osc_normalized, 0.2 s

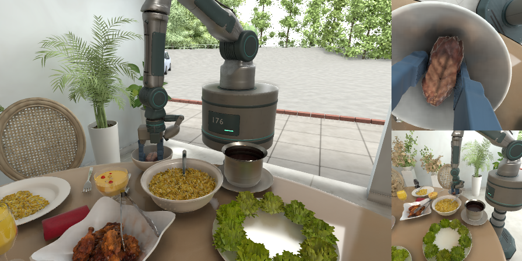R 439 -123 25, -1 0 -100, -58 82 1, 47. Camera 1035 422 438, -79 -51 -34, -54 84 -1

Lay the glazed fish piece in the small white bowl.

[-0.002, 0.014, 0.092, 0.000, 0.000, 0.000, -0.05]
